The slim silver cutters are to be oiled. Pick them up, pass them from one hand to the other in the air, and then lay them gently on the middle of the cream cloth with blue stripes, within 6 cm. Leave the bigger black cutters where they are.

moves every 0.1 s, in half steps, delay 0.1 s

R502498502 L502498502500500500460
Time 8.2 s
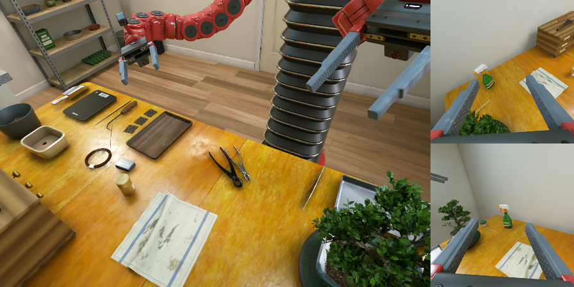C545 R448572388527507404407528476080e473576477 L537547315429550450447511584080e580544386

L501504508498502498460
L496512518497508492460
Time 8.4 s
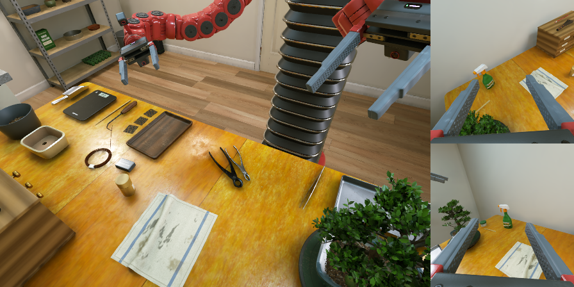C545 R448572388527507404407528476080e473576477 L537547315429550450447511584073e580544386

L491520529493514485460
R504496500 L488528541492518479470
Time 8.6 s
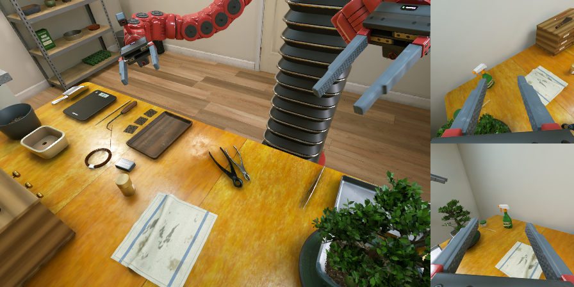C545 R448572388527507404407528476080e473576477 L537548316429551451450513585045e580544387

L485536547490520475500
L483540555491524471500e467498533
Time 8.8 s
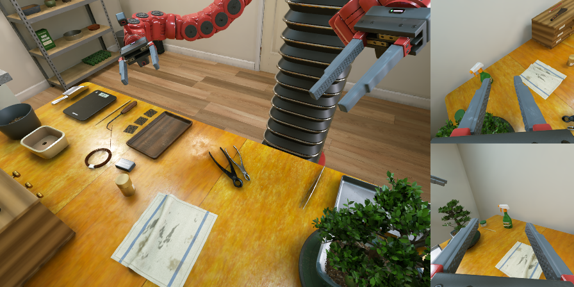C545 R448572388527507404407528476080e473576477 L535551320430554453456518588032e579545388

L482546559489526469500e447476549
L482546563489528467500e442468559
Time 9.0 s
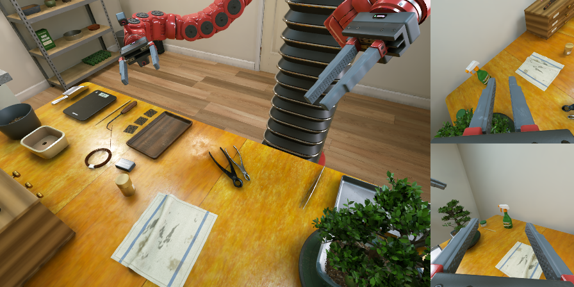C545 R448572388527507404407528476080e473576477 L534555324432559456464525590022e577546390

L482546565487528467500e444472559
L482546563487528467500e451480552
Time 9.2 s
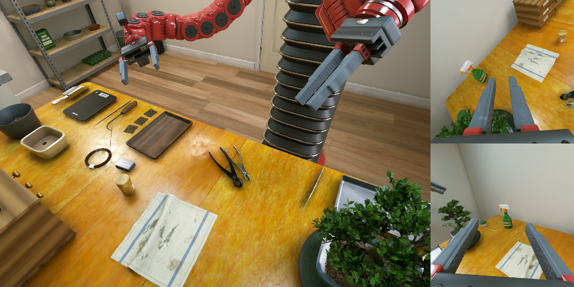C545 R448572388527507404407528476080e473576477 L532559330434564460474531591022e571543396

L482546561487528467500e457490550
L482548561489528467500e461496547
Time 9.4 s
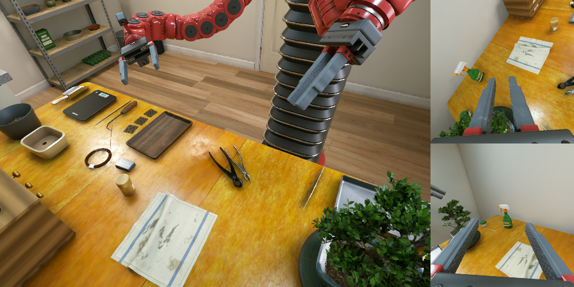C545 R448572388527507404407528476080e473576477 L530564335438569462486537592022e567541401

R502498500 L482546561489528467500e463500547
L482546561489528467500e466508545
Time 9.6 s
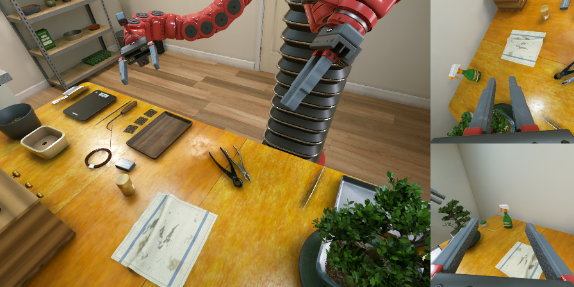C545 R448572388527507404407528476080e473576477 L529568341442573465497541591022e563541406

L484546561487528467500e467514547
L484546561487528467500e467510551
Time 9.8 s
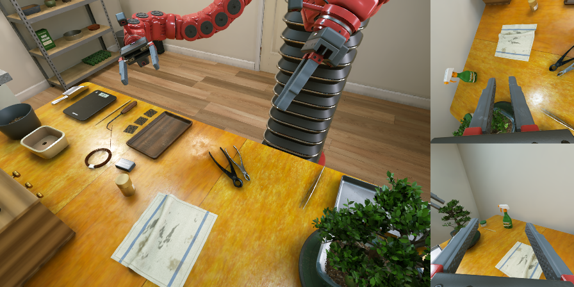C545 R448572388527507404407528476080e473576477 L527572346446578467510544589022e560541410

L486546559487528467500e469506553
L484546559487528467500e471508555
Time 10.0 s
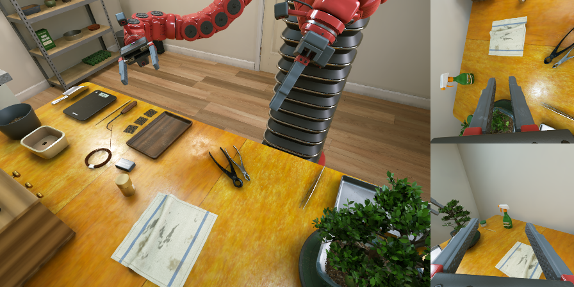C545 R448572388527507404407528476080e473576477 L525576351452581468522547586022e558543415

L486548559489528467500e477514556
L484546561489528467500e477514556
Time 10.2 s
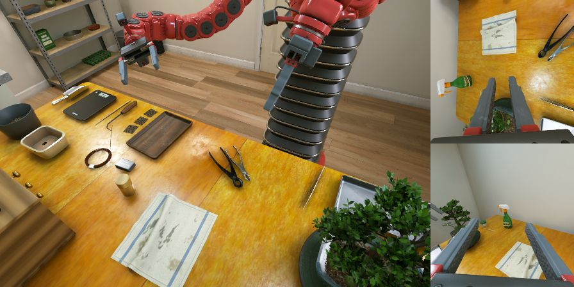C545 R448572388527507404407528476080e473576477 L524581356457585469534547582022e555543420

L486546559487528467500e480518558
L486544559487528467500
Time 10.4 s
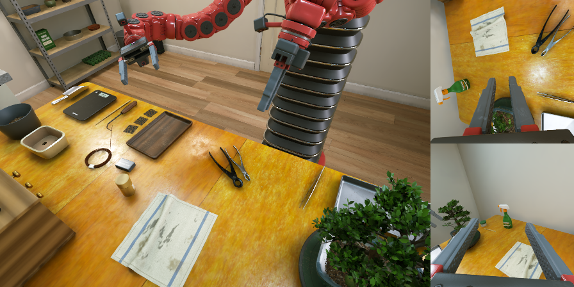C545 R448572388527507404407528476080e473576477 L522585361464588469545546577022e553545425

L486544559487528467500
L484544559487528467500
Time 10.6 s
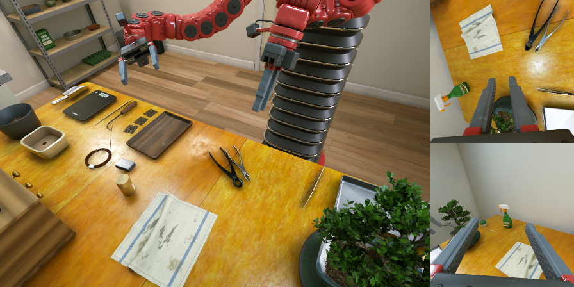C545 R448572388527507404407528476080e473576477 L520589366470590468556543570022e551546431

L487544557487528467500
L485544557489528469500e491524551
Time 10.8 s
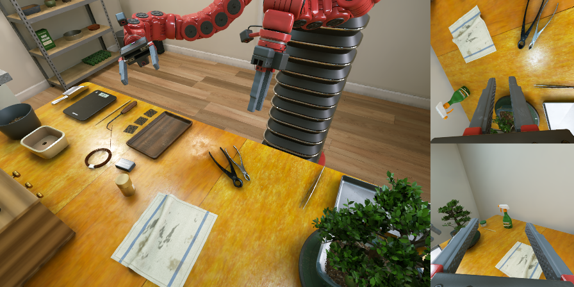C545 R448572388527507404407528476080e473576477 L519593371477592467567540563022e550549436

L485542555489526469500e491520549
L485542555487528469500e493518550
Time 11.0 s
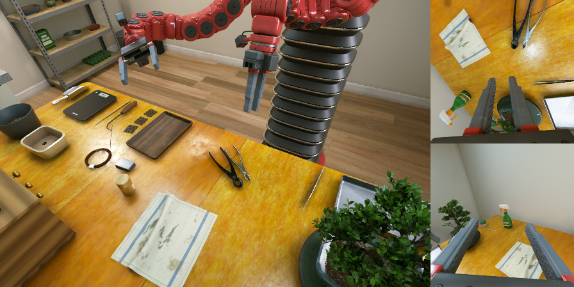C545 R448572388527507404407528476080e473576477 L518597376483592466575535556022e549552440

L485542557487528469500e495520550
L487542557487528469500
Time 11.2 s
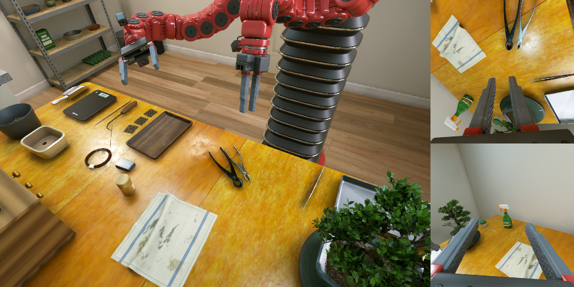C545 R448572388527507404407528476080e473576477 L516601381489592463583529548022e549553445

L487542557487528469500
L487542555487528469500
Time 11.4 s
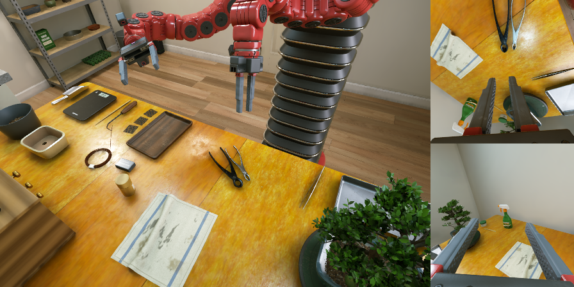C545 R448572388527507404407528476080e473576477 L514605386495591460589522540022e548555449

L485540553489526469500
L487534547491524473500
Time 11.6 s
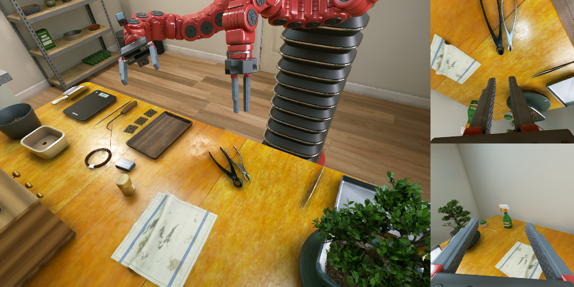C545 R448572388527507404407528476080e473576477 L513609391500590456594515531022e548558453

L488528541492520477500
L491522533494518481500
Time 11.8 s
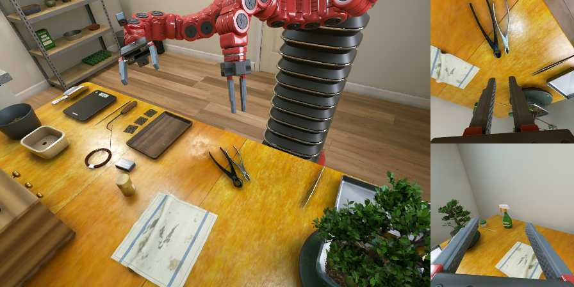C545 R448572388527507404407528476080e473576477 L511612395505588453597507524022e547560455

L496516524495512487500
L499508512499506494500
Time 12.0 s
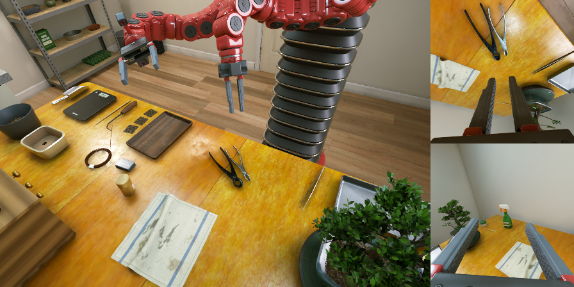C545 R448572388527507404407528476080e473576477 L510615398508587451598502519022e547561457

hold
hold
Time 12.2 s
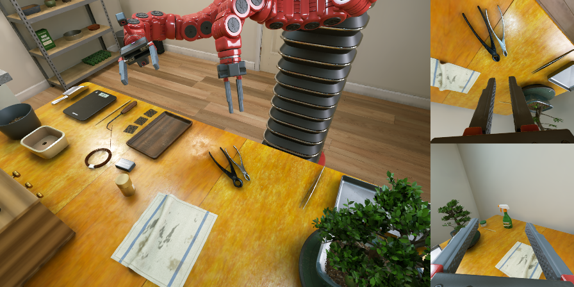C545 R448572388527507404407528476080e473576477 L510615399509587451598500517022e547562458

hold
hold
L504496502
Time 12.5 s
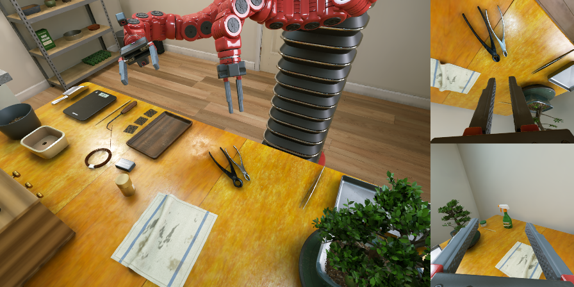C545 R448572388527507404407528476080e473576477 L510616399508587451599500517022e547562458

L504494502
hold
L504496500
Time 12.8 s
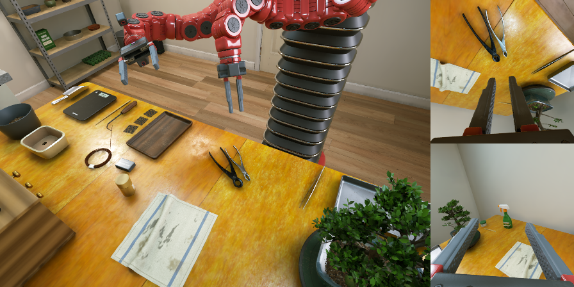C545 R448572388527507404407528476080e473576477 L510615399508587451599500517022e547562458

hold
hold
hold
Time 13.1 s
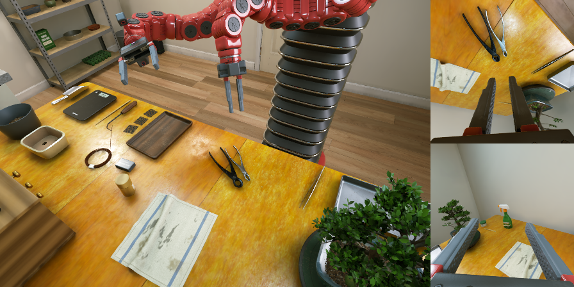C545 R448572388527507404407528476080e473576477 L510615399508587451599500517022e547562458

R504500500 L504500500
R504510500e498512500 L502510500e498512498
R504524500e498526500 L502524500e498526498
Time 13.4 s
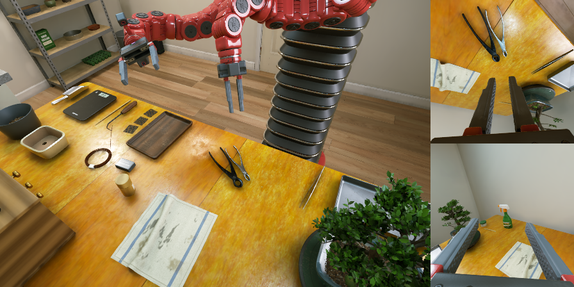C545 R448572388527507404407528476080e473576477 L510615399508587451599500517022e547562458

R504540500e498540500 L502540500e498540498
R502552500e498548498 L502552502e500550498
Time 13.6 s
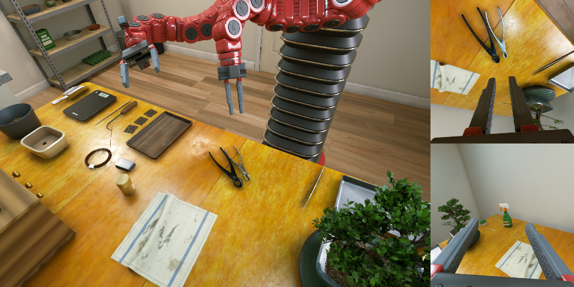C545 R448575388527507404407528476080e473578477 L510618399508587451598500517022e547564458

R502556502e500552498 L502558502e500554498
R502554502e500552498 L504556502e500554498
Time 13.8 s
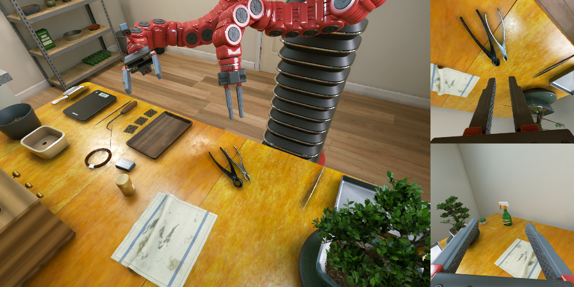C545 R448580388527507404407528476080e473582477 L510623399508587451598500517022e547568458

R504550502e500552498 L504554500e500552498
R504546500e496550500 L504548500e498550498
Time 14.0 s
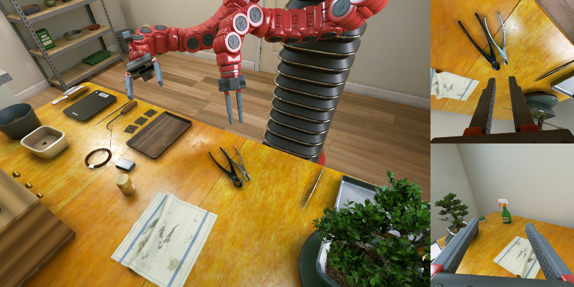C545 R448585388527507404407528476080e473587477 L510628399508587451598500517022e547573458

R504550500e496552502 L502550500e498552498
R502550500e496552500 L502550500e498552498
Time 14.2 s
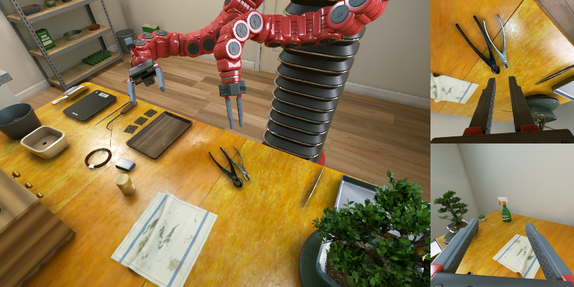C545 R448590388527507404407528476080e474591477 L511633399508587451598500517022e547577458

R502550500e498552498 L502550500e498554498
R502548500e498550498 L502548500e498552498
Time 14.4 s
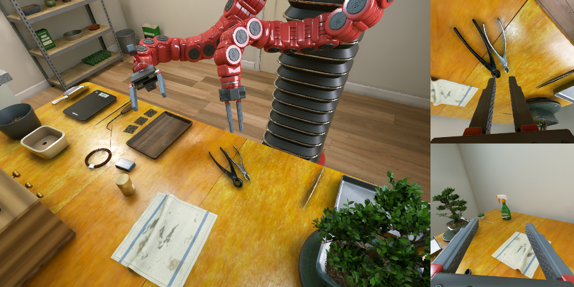C545 R448595388527507404407528476080e473596477 L510638399508587451599500517022e547582458

R504544500e498548496 L502546500e498550498
R504546500e498548498 L502546500e498548498
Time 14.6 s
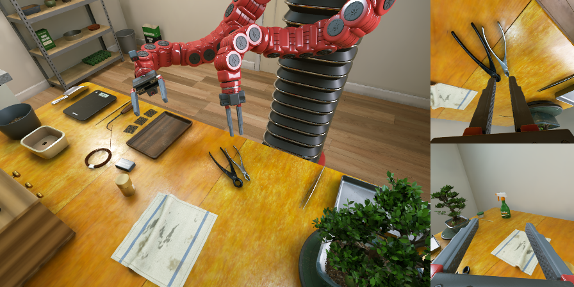C545 R448599388527507404407528476080e473600477 L510642399508587451599500517022e547587458

R502548500e498550498 L502548500e498548498
R502550500e501552494 L502550500e498552500
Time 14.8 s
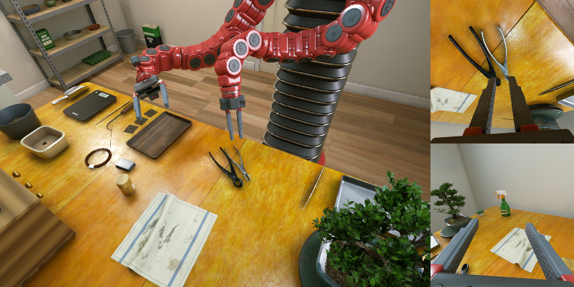C545 R448603388527507404407528476080e473605477 L510646399508587451598500517022e547591458

R502544502e501550492 L504546502e498550500
R502534502e501546492 L504536502e498544502
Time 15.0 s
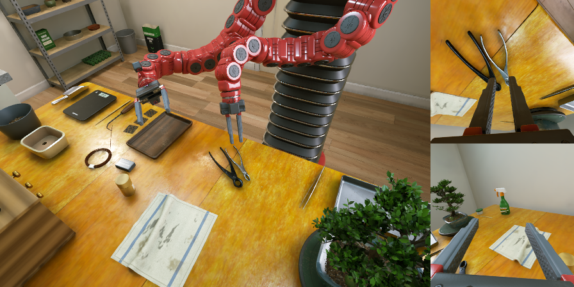C545 R448608388527507404407528476080e473609478 L510651399508587451599500517022e547596458

R502520502e499532492 L502522500
R502506502 L502508498
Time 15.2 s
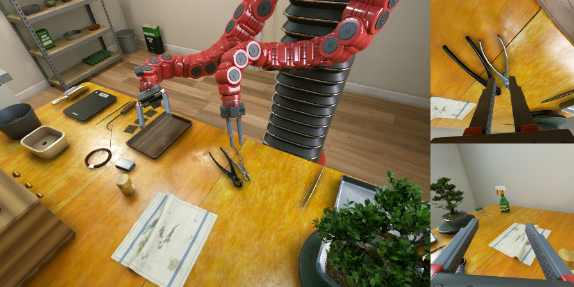C545 R448612388527507404407528476080e473614477 L510654399508587451599500517022e547600458

hold
L504498500
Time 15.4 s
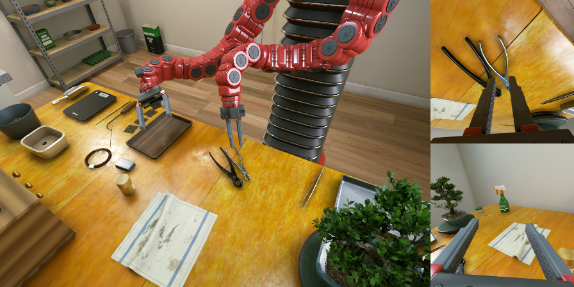C545 R448612388527507404407528476080e473616477 L510655399508587451599500517022e547602458

R504498500
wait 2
L506510501
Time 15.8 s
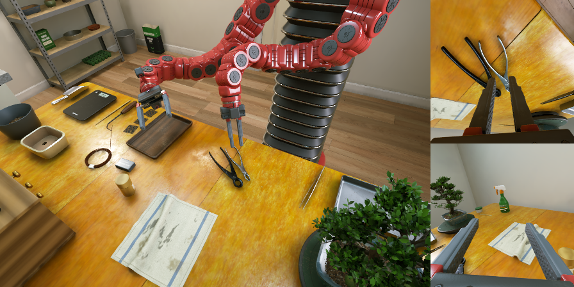C545 R448612388527507404407528476080e473616477 L511655399508587451599500517022e547602458

L512522503
R502496500 L516540504498498500500
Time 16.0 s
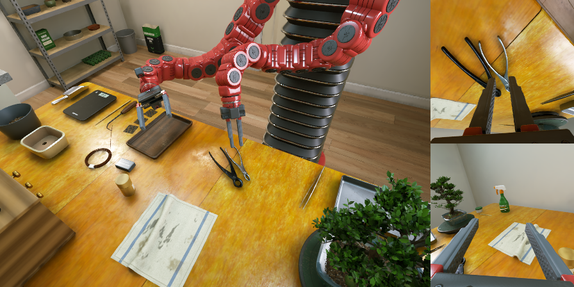C545 R448612388527507404407528476080e473616477 L511655399508587451599500517022e547602458

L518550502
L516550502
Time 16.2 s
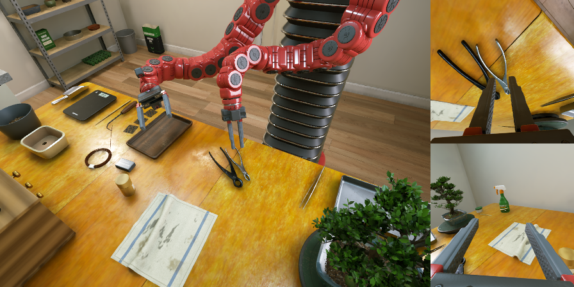C545 R448612388527507404407528476080e473616477 L512658399509587451598500518022e548604458

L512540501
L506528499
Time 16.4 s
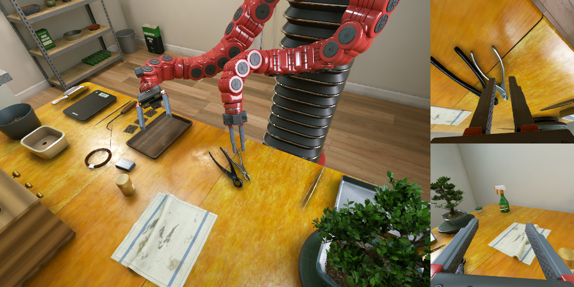C545 R448612388527507404407528476080e473616477 L513663399509586450598500518022e550607458

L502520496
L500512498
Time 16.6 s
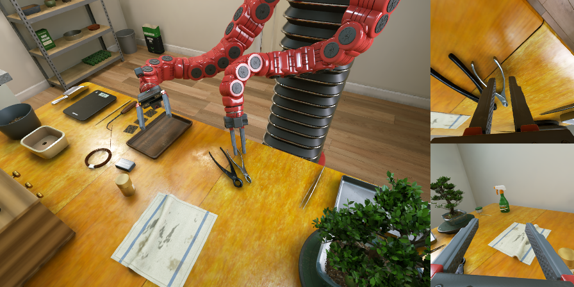C545 R448612388527507404407528476080e473616477 L514666399509586450598500518022e550608458

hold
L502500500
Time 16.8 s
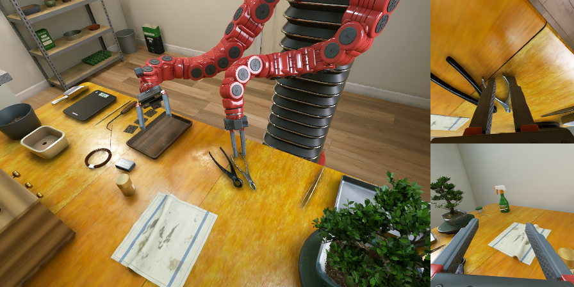C545 R448612388527507404407528476080e473616477 L514668399509586450598500518022e551609457

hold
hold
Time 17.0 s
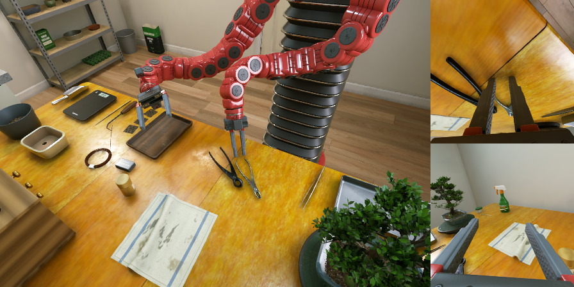C545 R448612388527507404407528476080e473616477 L514668399509586450598500518022e551609457

L502488500
L504476498
L509460485500502500500
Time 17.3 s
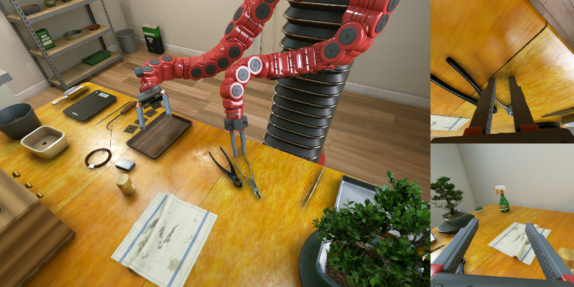C545 R448612388527507404407528476080e473616477 L514668399509586450598500518022e551609457

L517454471500504500500
L529464451500506500500
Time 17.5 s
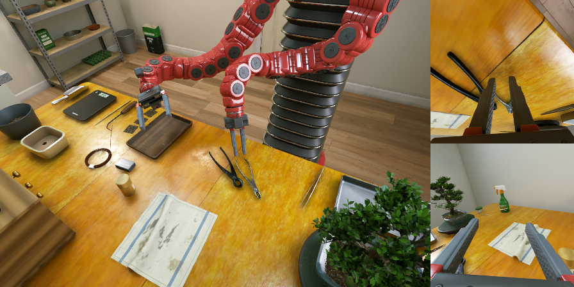C545 R448612388527507404407528476080e473616477 L514665398509586450598500518022e551608458

L538480435500506500500
L541502430500508500500
